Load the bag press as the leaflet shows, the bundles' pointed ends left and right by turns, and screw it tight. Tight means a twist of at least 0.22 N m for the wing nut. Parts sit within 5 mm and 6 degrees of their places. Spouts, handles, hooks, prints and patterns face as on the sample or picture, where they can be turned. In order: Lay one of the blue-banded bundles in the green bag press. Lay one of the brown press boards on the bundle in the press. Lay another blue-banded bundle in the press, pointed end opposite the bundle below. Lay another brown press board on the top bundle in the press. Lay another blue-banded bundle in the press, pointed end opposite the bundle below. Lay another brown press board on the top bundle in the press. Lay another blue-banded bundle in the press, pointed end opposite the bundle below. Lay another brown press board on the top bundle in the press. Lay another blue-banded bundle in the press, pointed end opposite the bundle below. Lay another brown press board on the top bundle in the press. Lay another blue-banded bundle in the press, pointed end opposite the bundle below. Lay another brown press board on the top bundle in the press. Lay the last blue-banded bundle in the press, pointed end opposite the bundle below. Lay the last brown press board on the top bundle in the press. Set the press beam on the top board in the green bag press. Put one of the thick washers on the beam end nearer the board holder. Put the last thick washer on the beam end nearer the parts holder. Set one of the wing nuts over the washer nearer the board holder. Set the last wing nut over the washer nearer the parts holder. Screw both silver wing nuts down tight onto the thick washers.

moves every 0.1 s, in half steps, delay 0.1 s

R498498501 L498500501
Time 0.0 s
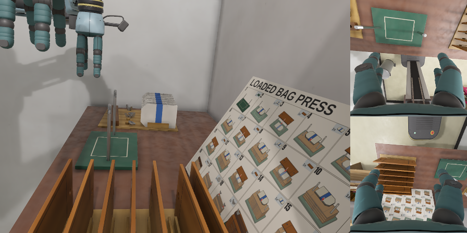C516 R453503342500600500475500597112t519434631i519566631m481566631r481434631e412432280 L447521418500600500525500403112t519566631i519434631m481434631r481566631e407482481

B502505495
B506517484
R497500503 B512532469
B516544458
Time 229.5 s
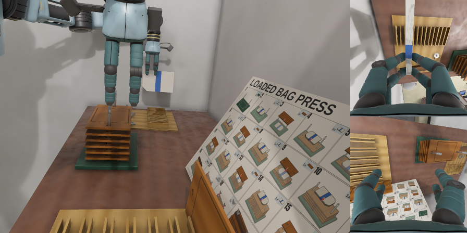C516 R479517369493593536483463591107t519438631i519561631m481561631r481439631e431481294 L475531538504598481512481403004t519510629i519490631m481490630r481510630e402486521

R513496615 L488466359448498493500
R515496615e557490583 L487486351448498493500
R515498615 L486496347448498493500
R515496615 L487498345448498493500
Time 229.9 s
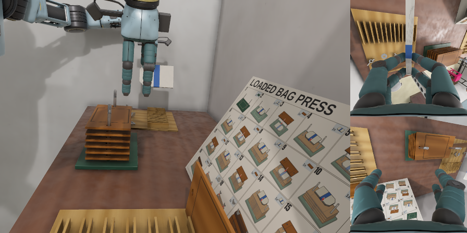C516 R482517387493593536483463591107t519438631i519561631m481561631r481439631e441480307 L474527515508589456512455412004t519510629i519490631m481490630r481510630e395488524

R515496615 L487500345446498494500
R515496615 L488500347445498492500
R515498615 L488500347445498492500t500473483
R514498613e526488609 L488500347447498491500
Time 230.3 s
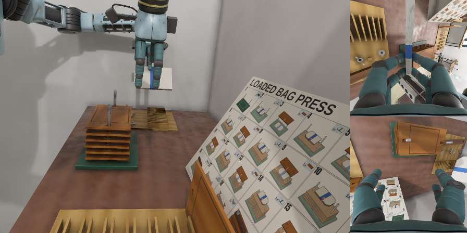C516 R485516406492593536483463591107t519438631i519561631m481561631r481439631e447479323 L472526490512573433510431428004t519510629i519490631m481490630r481510630e389490525

R514498607 L487500345448498493500
R513496596 L487502345448498493500e491520499
R509496570 L487502345452498494500e501524496
R505500544 L488500347456498495500e510526493
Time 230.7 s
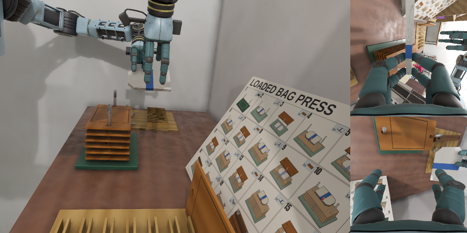C516 R487516423492593536483463591107t519438631i519561631m481561631r481439631e450477339 L471526466515551415507414449004t519510629i519490630m481490630r481510630e387493525

R501510523 L490500352469498495500
R497524516 L491500363482498497500
R495546518 L492498387
R493560523 L492498414
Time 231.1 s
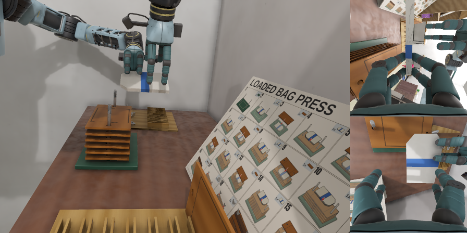C516 R488519427493593537483463591107t519438631i519561631m481561631r481439631e450479343 L470526443516540410506408461004t519510629i519490630m481490630r481510630e391497523

R493560523 L494498447
R493548519
R495530510500500500500
hold
